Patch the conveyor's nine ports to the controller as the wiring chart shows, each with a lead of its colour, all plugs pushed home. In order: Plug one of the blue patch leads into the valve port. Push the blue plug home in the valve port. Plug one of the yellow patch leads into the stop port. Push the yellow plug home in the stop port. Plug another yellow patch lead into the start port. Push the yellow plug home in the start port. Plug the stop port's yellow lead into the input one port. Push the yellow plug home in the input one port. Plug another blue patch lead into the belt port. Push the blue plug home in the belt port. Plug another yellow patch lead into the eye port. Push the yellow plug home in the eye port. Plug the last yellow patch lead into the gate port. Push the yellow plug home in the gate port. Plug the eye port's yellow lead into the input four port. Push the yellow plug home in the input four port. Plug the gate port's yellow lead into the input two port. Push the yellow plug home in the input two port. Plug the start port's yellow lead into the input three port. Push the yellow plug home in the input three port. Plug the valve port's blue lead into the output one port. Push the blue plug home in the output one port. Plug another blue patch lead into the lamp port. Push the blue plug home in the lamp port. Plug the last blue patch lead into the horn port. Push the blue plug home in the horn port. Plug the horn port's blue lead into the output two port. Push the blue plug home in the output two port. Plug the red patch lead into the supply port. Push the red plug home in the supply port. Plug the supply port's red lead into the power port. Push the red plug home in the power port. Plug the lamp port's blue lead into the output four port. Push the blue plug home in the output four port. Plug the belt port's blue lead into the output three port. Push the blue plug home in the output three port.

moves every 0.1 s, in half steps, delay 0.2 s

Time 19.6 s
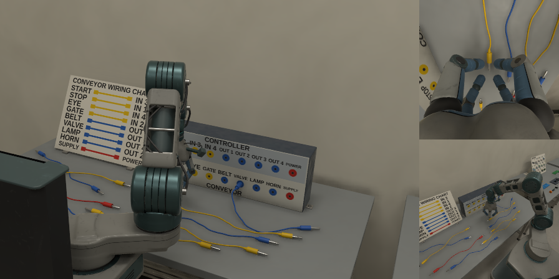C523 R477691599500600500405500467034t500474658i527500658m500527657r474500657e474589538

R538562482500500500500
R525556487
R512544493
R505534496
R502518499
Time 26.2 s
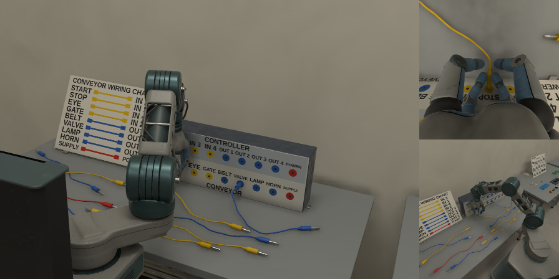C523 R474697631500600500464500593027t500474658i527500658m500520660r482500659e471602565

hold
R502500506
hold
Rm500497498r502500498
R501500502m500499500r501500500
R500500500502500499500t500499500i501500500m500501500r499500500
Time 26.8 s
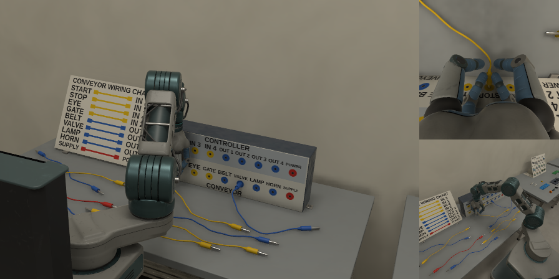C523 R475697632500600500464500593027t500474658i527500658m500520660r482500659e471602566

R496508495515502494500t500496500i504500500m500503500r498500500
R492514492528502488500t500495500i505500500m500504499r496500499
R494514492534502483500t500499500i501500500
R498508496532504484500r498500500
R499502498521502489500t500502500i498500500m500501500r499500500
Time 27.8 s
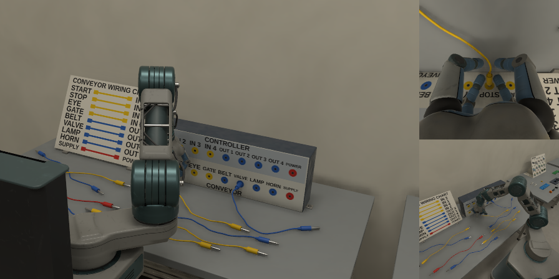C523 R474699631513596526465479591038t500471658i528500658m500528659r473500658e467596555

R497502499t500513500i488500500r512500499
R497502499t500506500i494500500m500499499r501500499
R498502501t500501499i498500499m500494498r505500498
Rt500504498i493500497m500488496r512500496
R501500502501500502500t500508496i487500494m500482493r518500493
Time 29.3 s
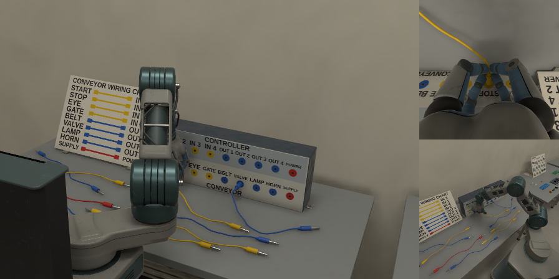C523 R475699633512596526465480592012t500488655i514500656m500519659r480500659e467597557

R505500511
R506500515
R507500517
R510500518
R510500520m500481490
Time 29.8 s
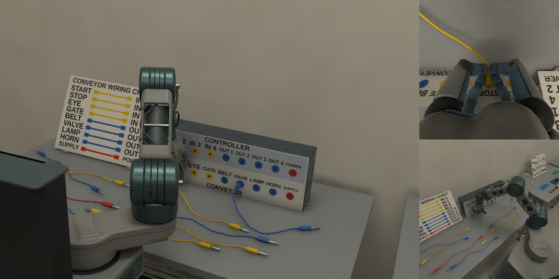C523 R475699634512596526465480592012t500488655i514500656m500519659r480500659e468598557

hold
R506500515
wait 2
R503500507t500504498i490500495m500483492r517500492
R497500497t500497500i499500498m500493495r508500495
R489490479t500488502i509500501m500504498r498500498
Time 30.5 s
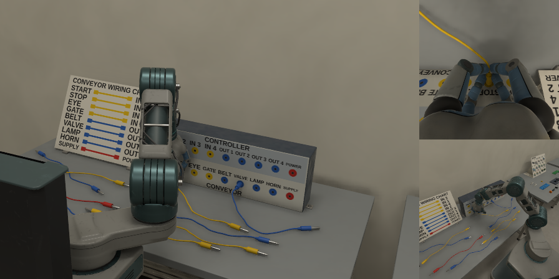C523 R475699635512596525465480592012t500488656i514500656m500519659r480500659e468598558

R478478457t500486502i512500502m500507499r494500499e495478457
R466462434t500489502i512500502m500507500r495500499
R462452431498504501500t500495500i506500500m500505500
R463462453496518502500t500499500i502500500m500502500r499500500
R463478479493534503500
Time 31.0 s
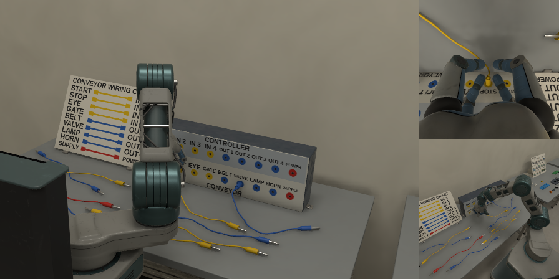C523 R470693625512596527465479591033t500474658i526500658m500526658r474500658e466593549

R456490499492548506500
R449494508490560506500
R443498515490570508500
R436502523491576510500
R434506528493580514500
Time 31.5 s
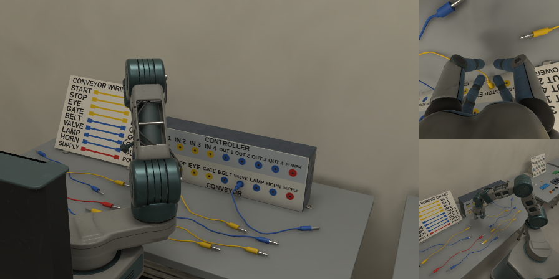C523 R458688621516598515505484599034t500474658i527500658m500527658r474500658e460590548

R434508530494582516500e476536556
R438508528497580514500
R440508527499576513500
R445506523502570514500
R452506520503560512500
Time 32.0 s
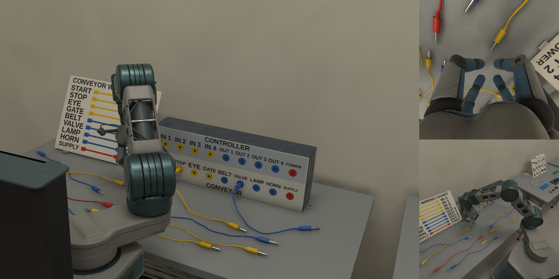C523 R441690628509600500571493570034t500474658i527500658m500527658r474500658e452597562

R463504516504550509500
R469502513504540509500
R482502508502524506500
hold
hold
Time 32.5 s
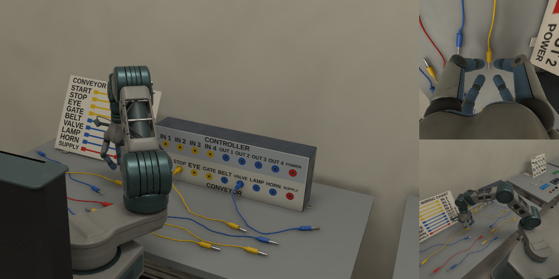C523 R430691633500600500595500530034t500474658i527500658m500527658r474500658e449600568

hold
R482526510
R465552519
R465564519
R478556514
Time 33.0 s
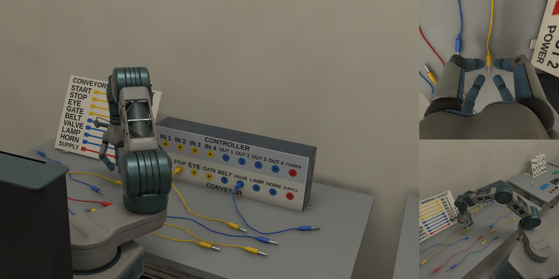C523 R428695634500600500596500528034t500474658i527500658m500527658r474500658e448601569

R491542504
R494532502e498522505
R498518501e502514499
hold
hold
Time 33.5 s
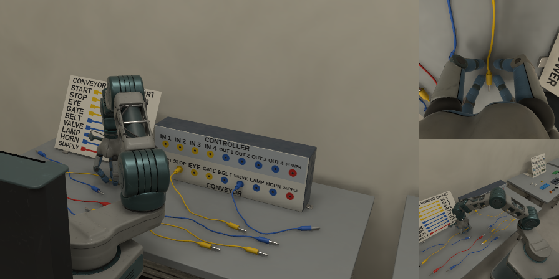C523 R423707636500600499596500528034t500474658i527500658m500527658r474500658e444609576

hold
Rm500493501r507500501
hold
Rm500493500r508500500
Rm500492499r507500499
Rm500490498r511500497
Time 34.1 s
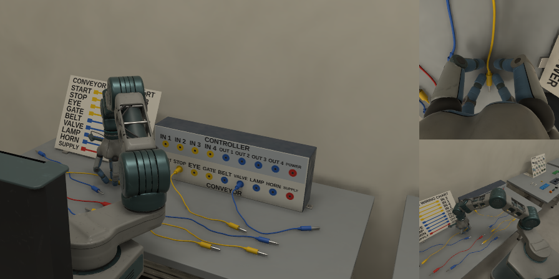C523 R423707636500600500596500528029t500474658i527500658m500522659r479500659e444610576

Rm500490498r512500496
Rm500488496r514500494
Rm500485493r515500493
hold
hold
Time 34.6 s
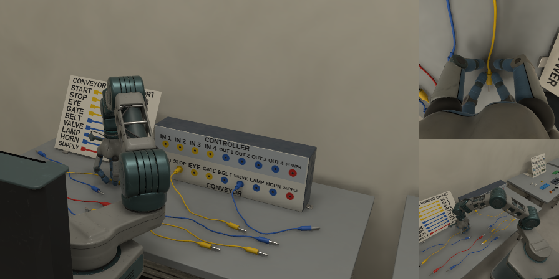C523 R423707636500600500596500528027t500474658i527500658m500520660r481500659e444610575

R500496500
R500488500
R500476500
R500464500
R500454500
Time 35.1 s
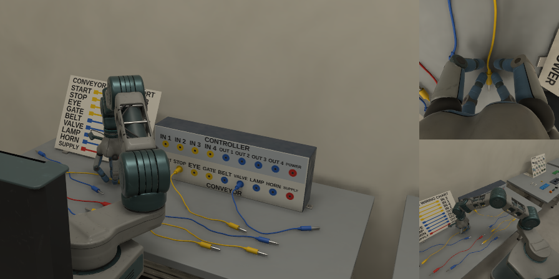C523 R423705636500600500596500528027t500474658i527500658m500519660r481500659e444609575

R500452500
R502468499
hold
hold
hold
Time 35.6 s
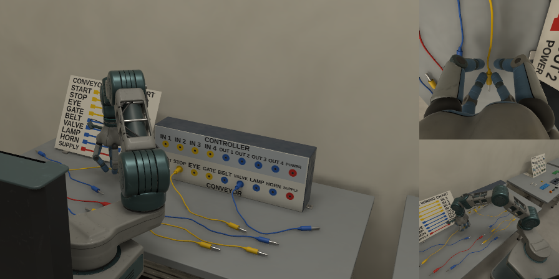C523 R423696636500600500596500528027t500474658i527500658m500519660r482500659e445604573

R528482488
R555466475500498500500
R560466473501486502500
R543482480500472500500
R529492488499458498500
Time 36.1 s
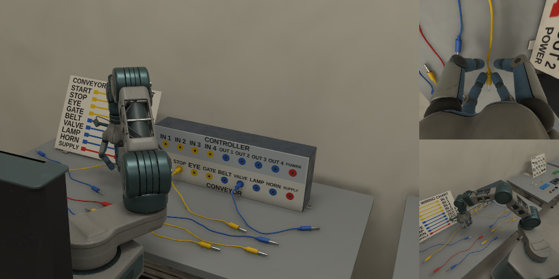C523 R430691633500600500595500530027t500474658i527500658m500519660r482500659e448601569

R524494490500446500500
R526496489498436501500
R528498488500430500500
R528498488500426500500e519500483
R527498487500424500500e518504486
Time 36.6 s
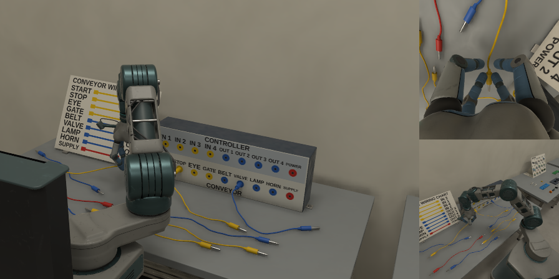C523 R438689630499600500572500570027t500474658i527500658m500519660r482500659e454598565

R530500489499424498500
R529502492499424498500
R528502495500428500500
R527502497500434500500
R524504501500444500500
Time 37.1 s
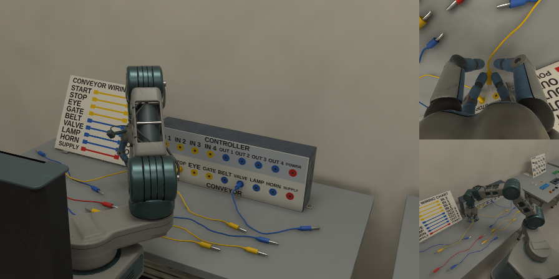C523 R446689627500600500510500599027t500474658i527500658m500519660r482500659e458598561

R521506504500454500500
R527512513500468500500
R533518521500480500500
R529522529
R522520532
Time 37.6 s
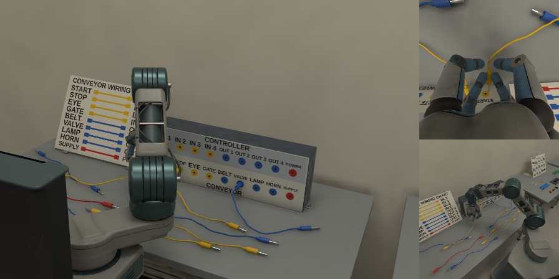C523 R453692628499600500468500595027t500474658i527500658m500519660r482500659e462599562

R511514521
hold
hold
R502498499
hold
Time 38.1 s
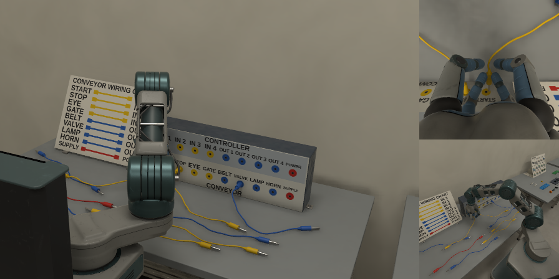C523 R457695634499600500466500594027t500474658i527500658m500519660r482500659e463603567

R502500499500498500500
R508504499499496498500
R514510498
R513508501
R509502507502500499500
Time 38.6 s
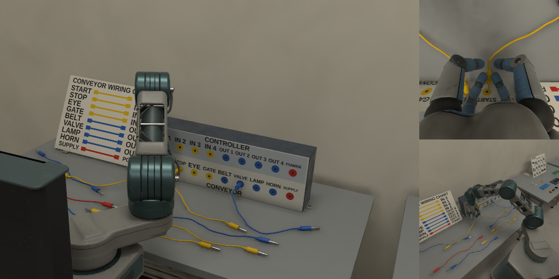C523 R458696633500600500465500594027t500474658i527500658m500519660r482500659e463603567

R506500510
R505500511
R504500509
R504500509
R504500509
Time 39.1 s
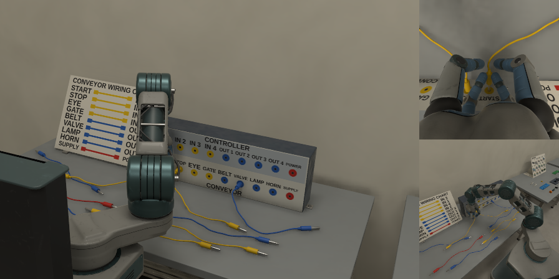C523 R460696635500600500465500594027t500474658i527500658m500519660r482500659e464604568

R505500511
R505500511
R507500512500500500500
R506500510
hold
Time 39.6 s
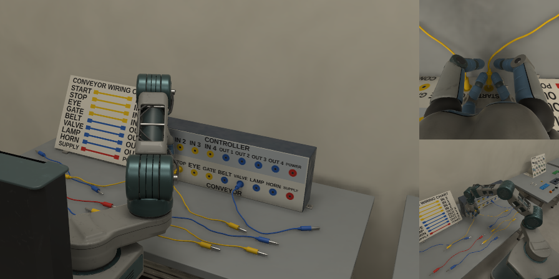C523 R461696638500600500464500593027t500474658i527500658m500519659r482500659e464606570

hold
R502500504m500497499r502500499
R500500500502500499500m500499500r501500500
R496506495515500494500t500499500i501500500m500501500r499500500e496492469
R494514490528502488500t500496500i504500500m500503499r498500499
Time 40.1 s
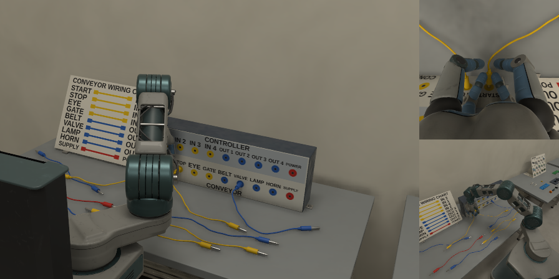C523 R461697638501600501464500593027t500474658i527500658m500520660r481500659e464606571

R496514491535502485500t500495500i505500500m500505499r496500499
R498512496532500484500t500499500i501500500
R499504498521500489500i499500500r498500500
Rt500502500
Rm500506499r493500499
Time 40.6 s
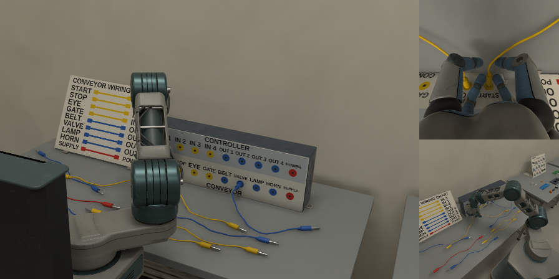C523 R461699638512596525464481591036t500470658i530500658m500525659r477500659e461602560

R501500502i499500500m500505499r494500499
Rt500506500i494500500m500491499r508500499
R500502500t500512500i488500500m500486499r513500499
R499502498500502500500t500512500i488500500
R499502498t500506500i494500500m500499499r501500499
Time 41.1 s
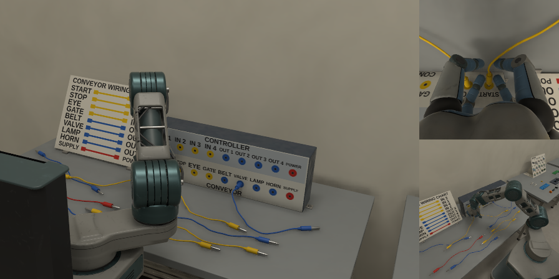C523 R461699638513596526464480591030t500475658i526500658m500524658r477500658e461601558

Rt500501499i499500499m500495498r505500498
R500502500t500504498i494500497m500487495r512500495
R501500502t500509496i487500494m500480492r519500492
R502500506t500514493i479500489m500472486r527500486
R504500509t500515491i479500487m500468481r531500482
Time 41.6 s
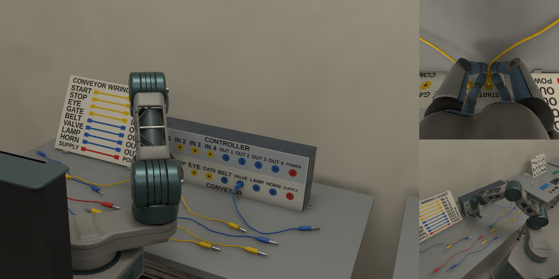C523 R461699638513596527465479591017t500485657i515500656m500521659r480500658e460601558

R505500513t500508496i488500493m500476488r523500489
R506500515t500506497i490500494m500479489r521500490
R508500518i489500493m500478488r522500489
R509500520t500507496
R508502518i489500494m500478489r521500489
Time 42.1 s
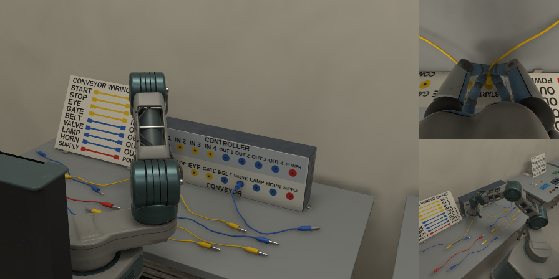C523 R461699638513596526464480591012t500488655i511500655m500519659r481500659e460602560

R507502517503500501500
Ri488500493m500477488r523500488
Rt500508496i487500493
R505502513
R507502517
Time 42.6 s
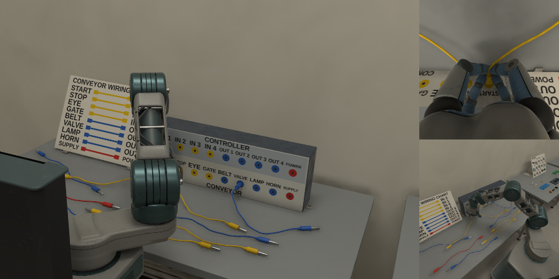C523 R462699639512596526464480591012t500488655i511500655m500519659r481500659e461602560

R508502518
R509502520
R509502522
hold
hold
Ri488500493
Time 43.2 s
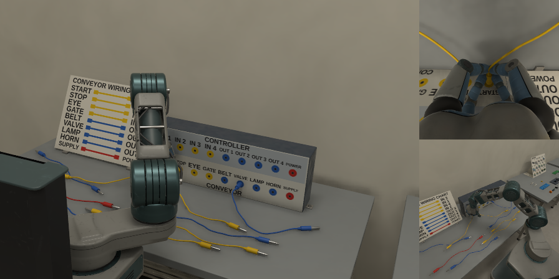C523 R462699641512596526464480591012t500488655i511500655m500519659r481500658e461603561

hold
hold
R507502517
R508502518
hold
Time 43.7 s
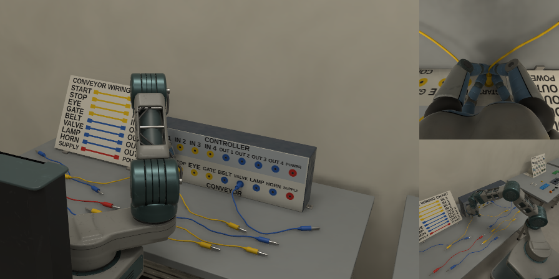C523 R462699641512596526464480591012t500488655i511500655m500519659r481500658e461603562

hold
R504502509t500506496i490500494m500480489r520500489
R499500498t500498499i500500498m500490494r509500494
R489490479t500489502i511500502m500502498r497500498
R479478455t500486503i515500503m500506499r493500499
R470460430t500488503m500506499r493500500
